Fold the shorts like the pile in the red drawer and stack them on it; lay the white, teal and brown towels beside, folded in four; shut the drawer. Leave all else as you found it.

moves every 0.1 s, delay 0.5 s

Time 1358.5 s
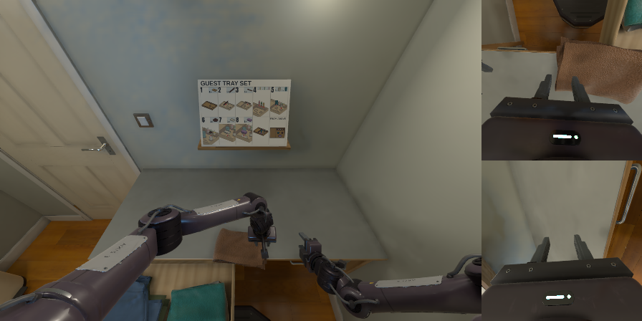C543 R568688321495564577501577436049e618584261 L524690317510599500401510506040e450597292 E500543

B456499501
B450499501
B451500501
B459500501
B473499501
B490499501
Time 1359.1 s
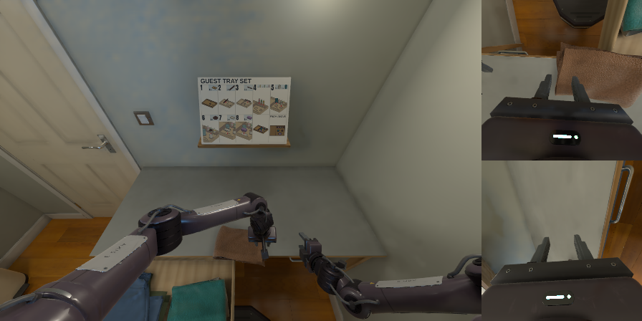C544 R568689319495565576501576435049e618583257 L524690315510599499401510506040e450597288 E500543

hold
hold
hold
hold
hold
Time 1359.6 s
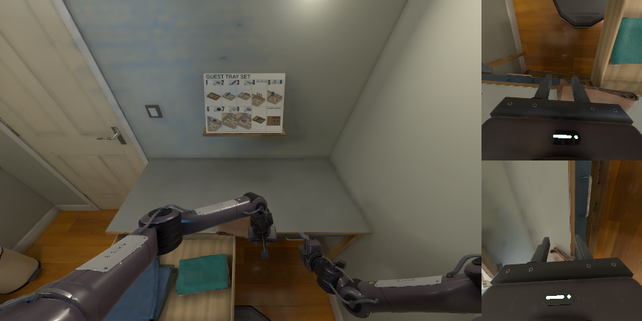C542 R568688323495563577501577436049e618584265 L524689319510599501401510506040e451598295 E500543

hold
hold
hold
hold
R497500499 L494499499503507501500
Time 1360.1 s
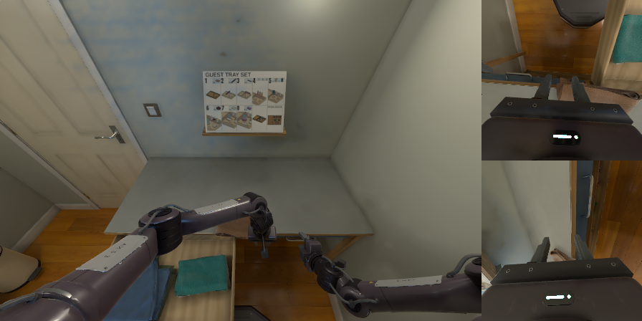C543 R568688321495564577501577436049e618583259 L524690316510599500401510506040e450597290 E500543

R495500497501500500503 L490499497506514503503
R495500497 L488499497507516504500
R496500499501500500500 L488499498507516504500
R495500500 L489499499507515503500
R495501499501500500500 L490499500507515503500
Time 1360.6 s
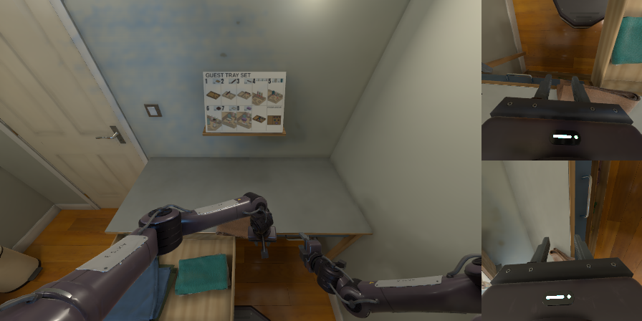C543 R568688321495564577501577436049e618584261 L524690317510599500401510506040e450597291 E500543

R495501499 L489499499507516504500
R495501499501500500500 L489499499507516504503
R495500499502500500500 L490499499506516504500e495491506
R495500498 L490499498506516503500
R495501499 L490499499507516503500
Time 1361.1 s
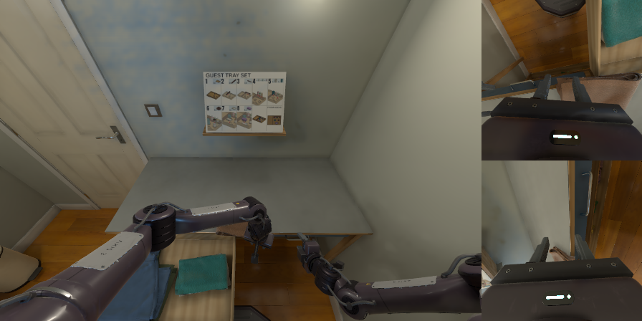C543 R566689321494563577501578437052e617585262 L518690317505599510406502535043e446596294 E500543

R495501499501500500500 L489499499507515504503
R495500499 L490498499507515504500
R495501499501499500500 L490499498507516503500
R495501499 L491499499507516503500
R495501498501500501503 L491499498507516503500e496488506
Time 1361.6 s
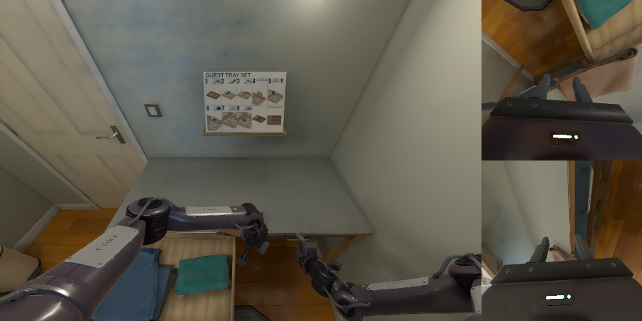C543 R563690321494561579501579439052e615588262 L513689317503598521422489562046e441592296 E500543

R495500499 L490498499507515504500e497486507
R495500499501500500500 L490498499506515504504
R495500499 L491499498506516503500
R495501499501500500500 L491499498507516503505
R495501500502500500500 L491499498507516503500
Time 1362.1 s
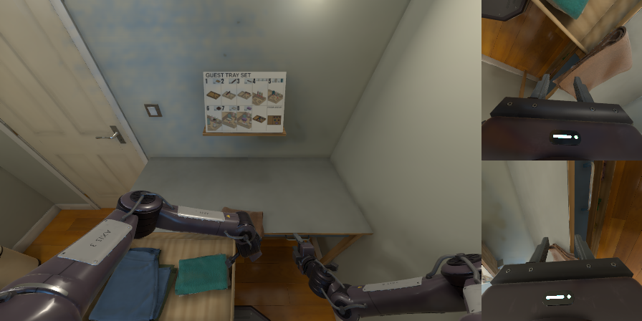C543 R561691321493560580501580440052e613590263 L508689316505594533445475580049e437588298 E500543

R495501499 L491499499507516504500
R495500498 L491499499507516504500e494492502
R493501499501500500503 L491500499507514503503e490496500
R482506499503500500500 L486506501511508502500e494503498
R472510499505499500505 L483512505515501502503e502512496
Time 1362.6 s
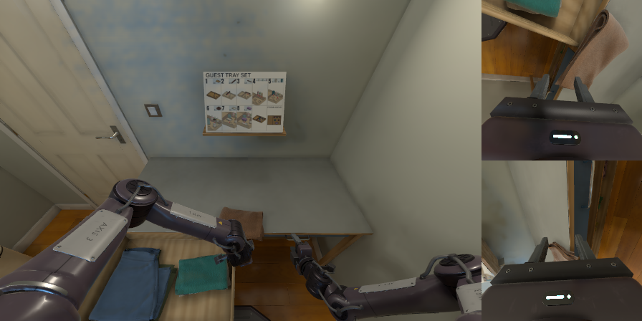C543 R559692321493559581500581441055e612592263 L503689316510590543474461588054e434580301 E500543

R467512499506499500500 L481515506516498502500e509516495
R467512499506500500500 L483515506516498501500e510519493
R470512499506500500500 L486513505515498501500e497529485
R473511499505500500500 L487512504513498501500e485539476
R471510498505500500504 L484513505514498501504e486545468
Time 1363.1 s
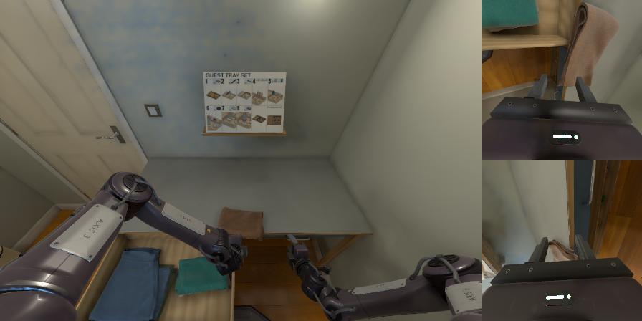C543 R554693321493556582500583444057e607596264 L498690317517583553499446584057e431577302 E500543

R469511498505500500500 L481513506516498501500e496545463
R468512499506500500503 L480513505517498502500e506542462
R468513499506499500500 L482513505517498502500e513538462
R475510499504499500500 L487510504513499501500e512527469
R489504499502500500500 L496503501507500500500e506512485
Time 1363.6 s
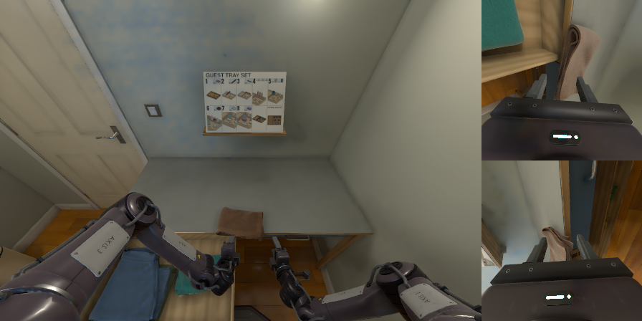C543 R538700321492547588500588453060e591611264 L490698320512565575499425566060e431592295 E500543

L500500500502500499503
hold
R501499500
hold
hold
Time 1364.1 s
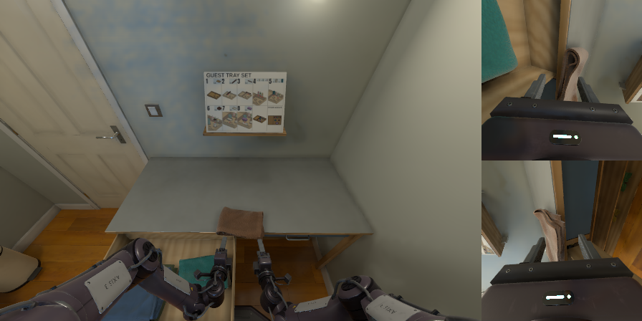C543 R522707321491538592500593462067e571621259 L480706323507542590500409542064e434612276 E500543

hold
hold
hold
L501499500
hold
L501499499
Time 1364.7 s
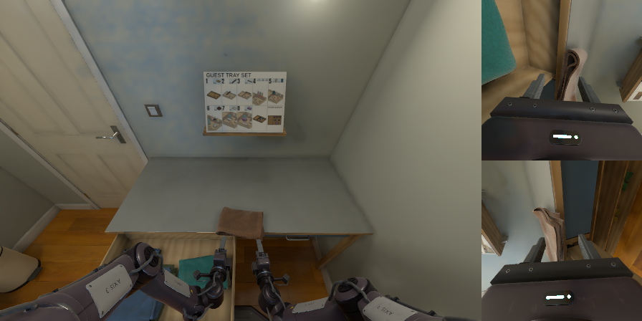C543 R521707321491537592500593463067e570621259 L480706323507541591500409541067e435613275 E500543

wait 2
R499501507 L500501506
R498502516 L500503514e497503494
R498503520 L499503517500500501500e495504492
R498503519 L498503517e497504493
R498503518 L499502516e499504494
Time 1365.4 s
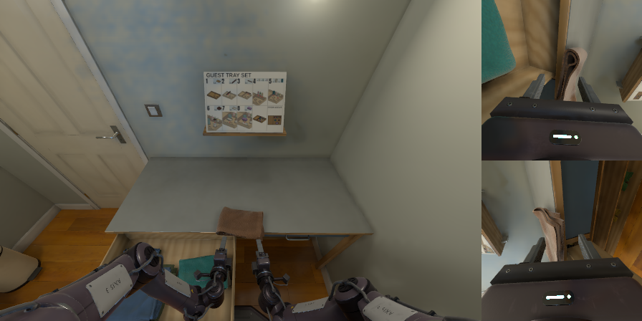C543 R521707321491537592500593463067e570621259 L481705324507541591500409541067e435613275 E500543

R499502517500500500497 L500502515500500500497e500504495
R499500513 L500501512e500503497
R499498509499500500495 L500498510e499501499
R500497508 L500497508500500500495e499500499
R501497507500500500491 L500497507e500501499
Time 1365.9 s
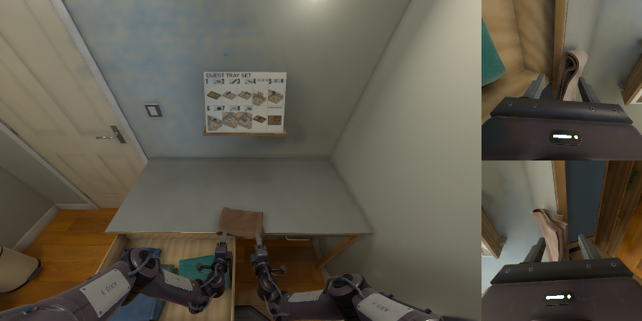C543 R520709330491537592500593463067e567621261 L480708332507541591500409541067e433615272 E500543

R500497504 L500498504501500500490e500501499
R500497501500500500490 L500498500500500500481e499502498
R500497500 L500498499500500500500
R500497500501500500491 L500498499500500500490
hold
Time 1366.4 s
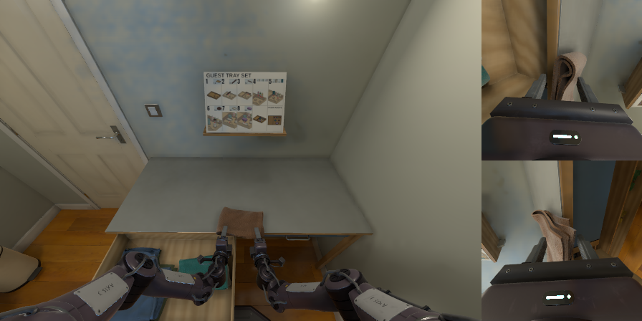C543 R520709337491538592500592462055e566620263 L480708338506541591500409541062e433616270 E500543

R500498499 L500499500
R500498499500500500491 L499499500501500500490
L500499500501500500490
L500499499500500500500
hold
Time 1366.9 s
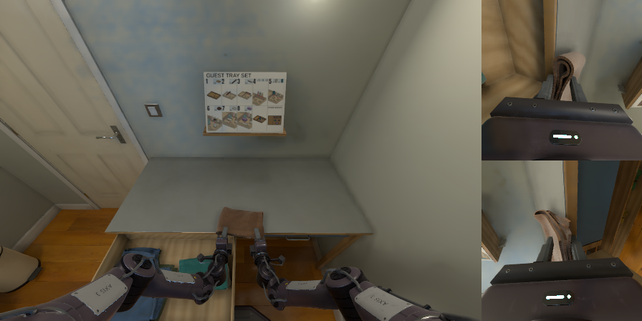C543 R520708338491537592500593463034e566619264 L481707339506541591500409541033e432616270 E500543

L500499499
R500499500500500500490 L500499499500500500490
R500499499500500500490 L500499499500500500490
L500499499500500500490
hold
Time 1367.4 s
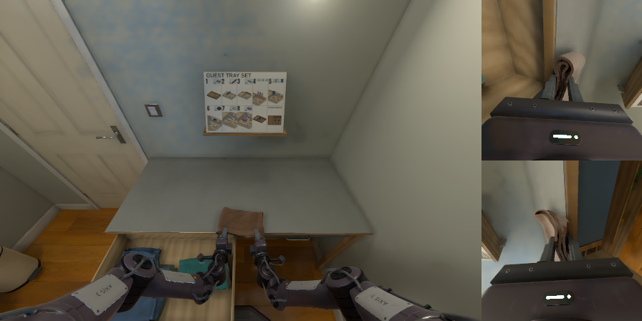C543 R520708338491537592500593462025e567619264 L480707339506540591500409540023e432616270 E500543

hold
L500499499500500500503
R500499499500500500492 L500499499500500500493
R500499499500500500492 L500499499500500500493
R500499500500500500492 L500499499500500500493
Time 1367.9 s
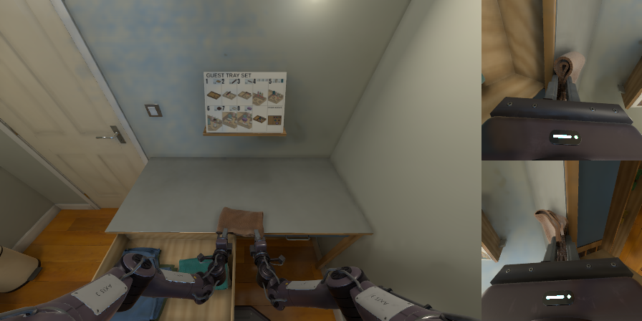C543 R520708338491537592500593462016e567619264 L480707339506541591500409541014e432616270 E500543

hold
L500500499501500500491
hold
L500499499
hold
L500499499500500500495
hold
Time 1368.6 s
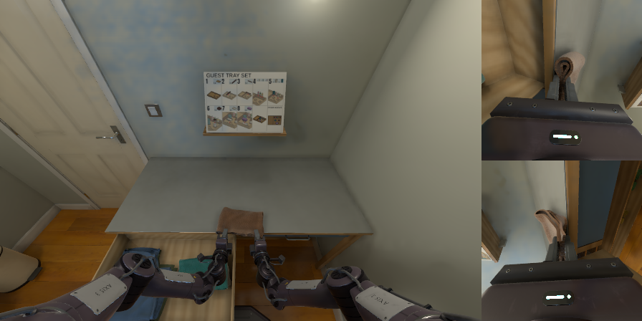C543 R520708338491538592500593462011e567619264 L480707339506541591500409541010e432616270 E500543

hold
hold
L499499499500500500495
L499499499500500500495
L500499500500500500495
hold
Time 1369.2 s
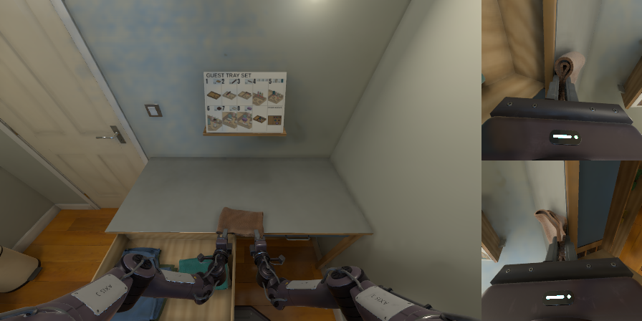C543 R520708338491538592500593462011e567619264 L481707339507540591500409541011e432616270 E500543

L500499499
hold
hold
hold
hold
